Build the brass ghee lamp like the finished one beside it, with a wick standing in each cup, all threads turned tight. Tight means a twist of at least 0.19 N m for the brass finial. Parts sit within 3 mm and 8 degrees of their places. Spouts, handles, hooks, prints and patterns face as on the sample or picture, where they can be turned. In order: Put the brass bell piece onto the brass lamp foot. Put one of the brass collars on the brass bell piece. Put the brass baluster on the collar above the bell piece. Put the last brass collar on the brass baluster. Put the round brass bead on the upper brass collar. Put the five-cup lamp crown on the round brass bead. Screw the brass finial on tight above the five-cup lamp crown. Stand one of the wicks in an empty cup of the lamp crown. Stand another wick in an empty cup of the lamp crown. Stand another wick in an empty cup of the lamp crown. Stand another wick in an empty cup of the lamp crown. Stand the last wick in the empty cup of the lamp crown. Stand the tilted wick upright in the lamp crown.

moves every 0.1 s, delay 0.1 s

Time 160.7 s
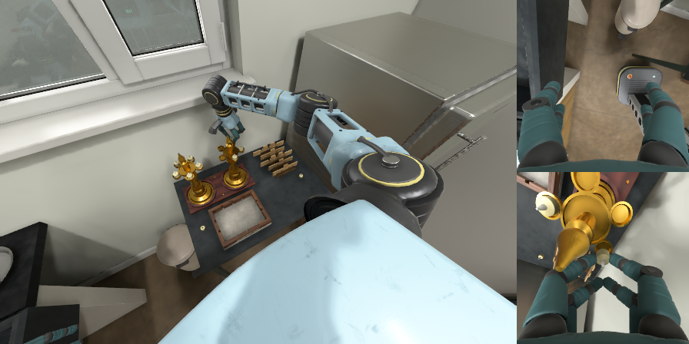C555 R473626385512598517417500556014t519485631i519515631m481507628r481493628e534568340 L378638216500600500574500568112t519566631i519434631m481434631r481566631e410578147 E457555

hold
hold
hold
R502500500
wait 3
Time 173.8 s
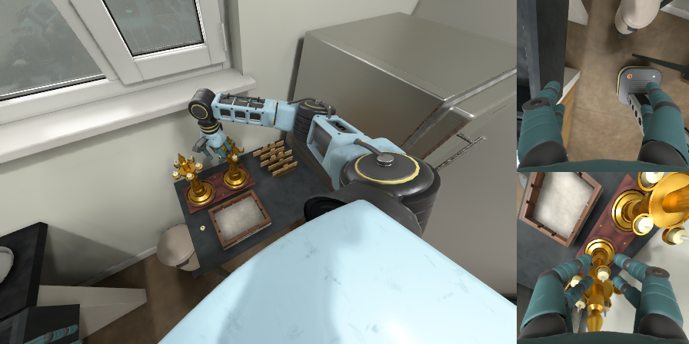C555 R460626357500600500410500544028t519478631i519522631m481523631r481477631e535572339 L378639216500600500574500568112t519566631i519434631m481434631r481566631e410578147 E457555

R509488456500507500500
R508496444499510500500
R503509438499512499500
R498521438499514499500
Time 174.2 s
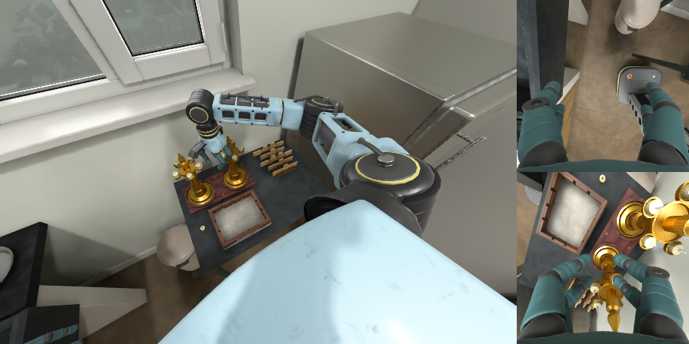C555 R462621344499600500414499550028t519478631i519522631m481523631r481477631e539571339 L378639216500600500574500568112t519566631i519434631m481434631r481566631e410578147 E457555

R490532443499515500500
R485540448499515500500
R480546455499515500500
R477551461500515500500
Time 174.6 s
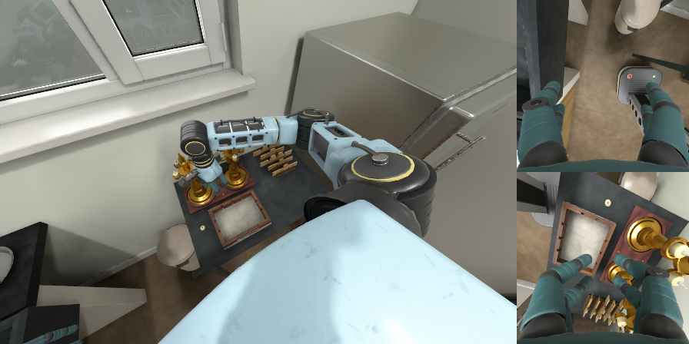C555 R460629326500600500422500563028t519478631i519522631m481523631r481477631e535578337 L378639217500600500574500568112t519566631i519434631m481434631r481566631e410578147 E457555

R474553467500514501500
R472555471500514501500e468524476
R469556476500513501500e466522474
R468555480500512501500e464520471
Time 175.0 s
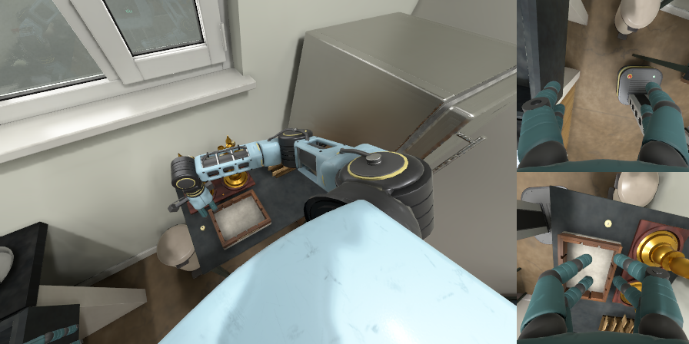C555 R451647313501600500435501576028t519478631i519522631m481523631r481477631e524588329 L378639217500600500574500568112t519566631i519434631m481434631r481566631e410578147 E457555

R469550485501509501500
R472542489501507501500
R479531492
R486520495500502502500
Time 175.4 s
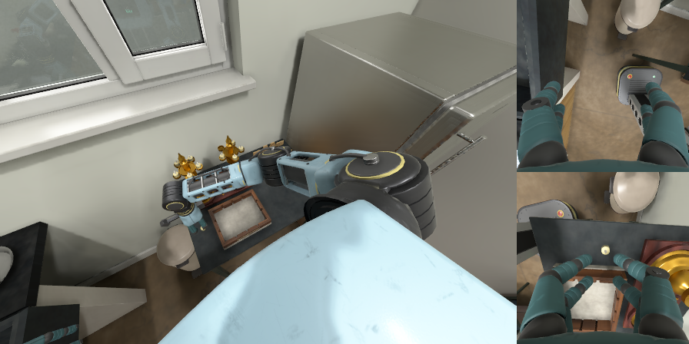C555 R439668305502600500447501585028t519478631i519522631m481523631r481477631e511594319 L378639217500600500574500568112t519566631i519434631m481434631r481566631e410578147 E457555

R493510498
hold
hold
hold
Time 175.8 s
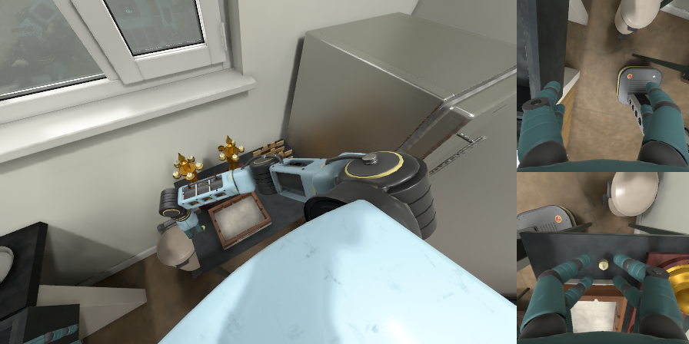C555 R435674304500600500449501586028t519478631i519522631m481523631r481477631e507596314 L378639217500600500574500568112t519566631i519434631m481434631r481566631e410578147 E457555

hold
R501503501
R501507501501500500500
R502515501
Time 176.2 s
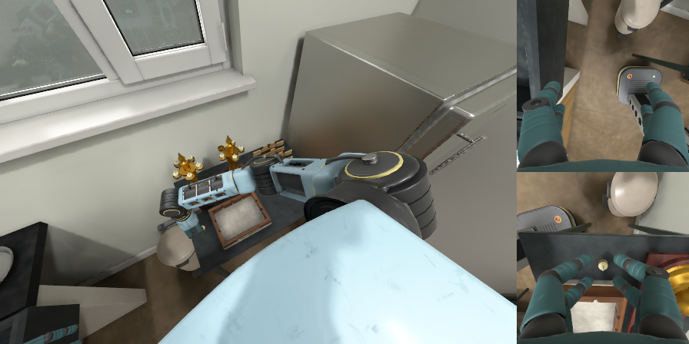C555 R434674304500600500449500586028t519478631i519522631m481523631r481477631e507596314 L378639217500600500574500568112t519566631i519434631m481434631r481566631e410578147 E457555

R502521500
R502524500
R501523500t500504500i500496500m500496500r500506499
R501518500
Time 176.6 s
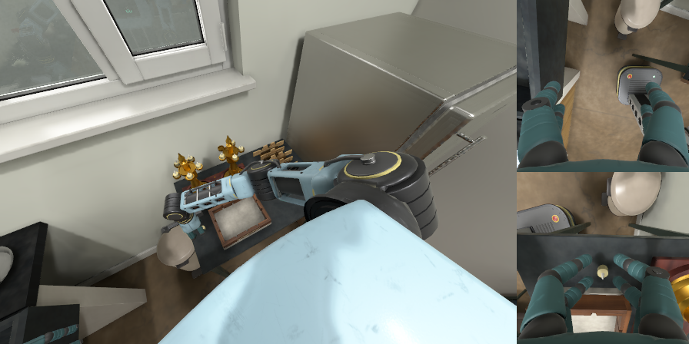C555 R435681304500600500449500586028t519478631i519522631m481523631r481477631e506597311 L378638217500600500574500568112t519566631i519434631m481434631r481566631e410578147 E457555

R501513500t500504500i500496500m500496500
Rt500504500i500496500m500496500r500505500
Rt500504500i500496500m500496500
Ri500496500m500496500
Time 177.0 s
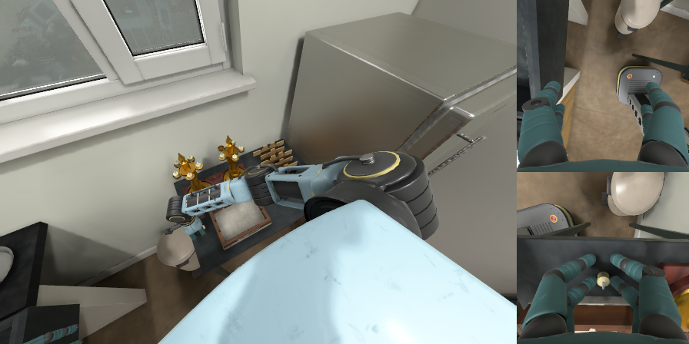C555 R435686305500600500449500586017t519484631i519517631m481518631r481484631e504599308 L378639217500600500574500568112t519566631i519434631m481434631r481566631e410578147 E457555

Ri500497499m500497499r500503499
Rt500503498i500493497m500492497r500508497
Rt500506497i500490496m500488495r500512495
hold
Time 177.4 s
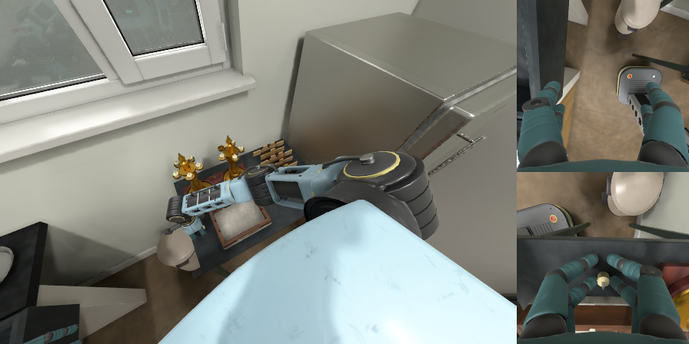C555 R434686305500600501449500586008t519487630i519512629m481516631r481485631e504599308 L378639217500600500574500568112t519566631i519434631m481434631r481566631e410578147 E457555

Rt500503499i500495498
hold
hold
R502495500
R502489500
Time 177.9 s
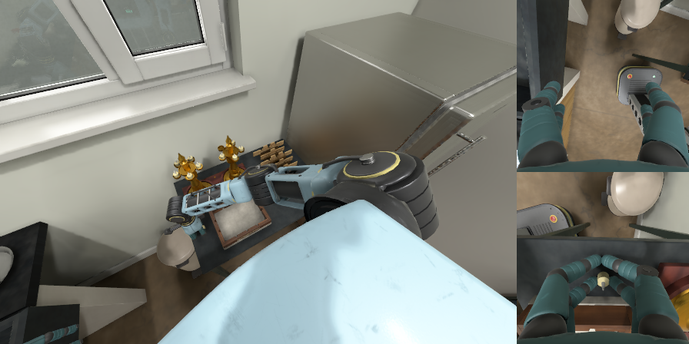C555 R434686304500600501449500586000t519491628i519506627m481516630r481485630e504599308 L378639217500600500574500568112t519566631i519434631m481434631r481566631e410578147 E457555

R503483501
R505478502
R509472504499501500500e512492519
R514465507
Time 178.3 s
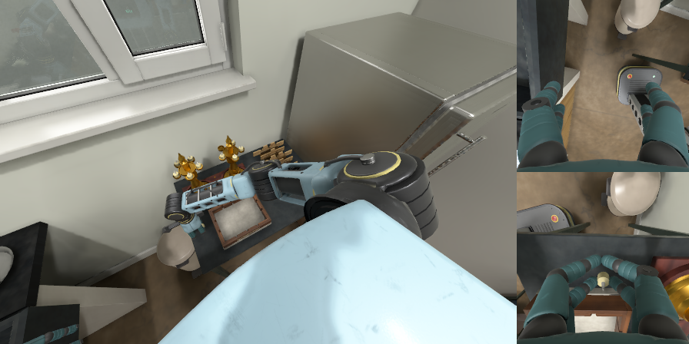C555 R435680305500600501449499586000t519491628i519506627m481516630r481485630e506598311 L378639217500600500574500568112t519566631i519434631m481434631r481566631e410578147 E457555

R520455512
R525448517500502500500
R529443521500503500500
R530442525500503499500
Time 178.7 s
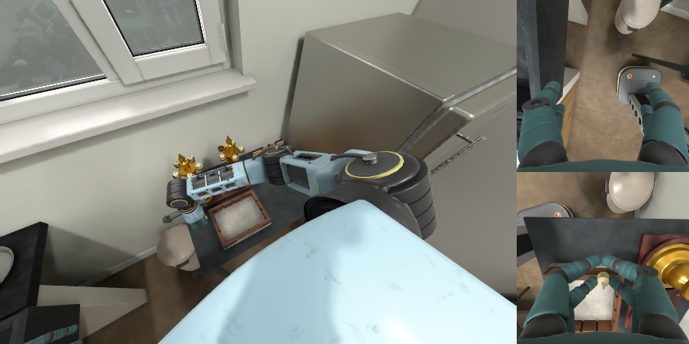C555 R442664309499600500450499587000t519491628i519506627m481516630r481485630e515594321 L378639217500600500574500568112t519566631i519434631m481434631r481566631e410578147 E457555

R529443531499503499500
R527445535499503499500e528475525
R525448541500504499500
R523451546500504499500
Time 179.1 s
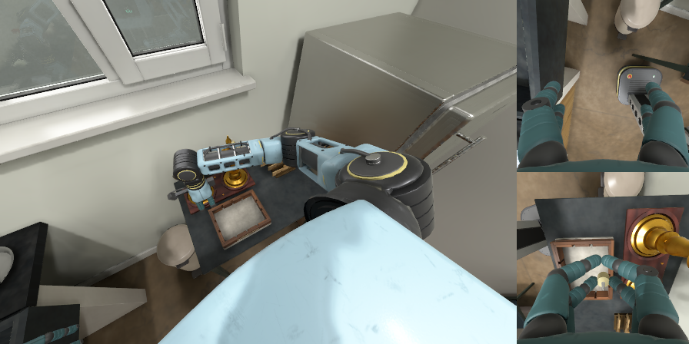C555 R451644320499600500454499589000t519491628i519506627m481516630r481485630e527587331 L378639217500600500574500568112t519566631i519434631m481434631r481566631e410578147 E457555

R519456551500504499500
R515461556499504499500
R510468561
R505476565500503500500
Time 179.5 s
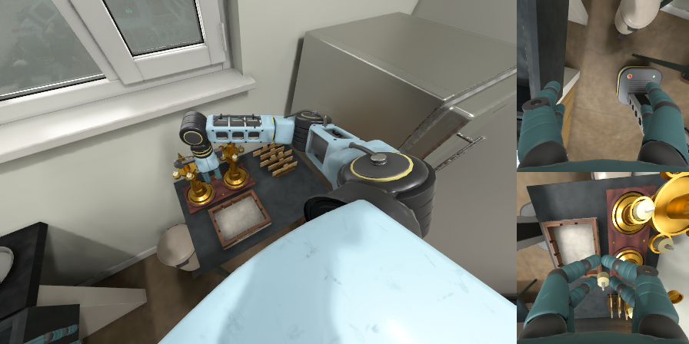C555 R457629338500600500458500591000t519491628i519506627m481516630r481485630e534579336 L378639217500600500574500568112t519566631i519434631m481434631r481566631e410578147 E457555

R500486566500503500500
R496494565501503500500
R493503557501502500500
R492508546
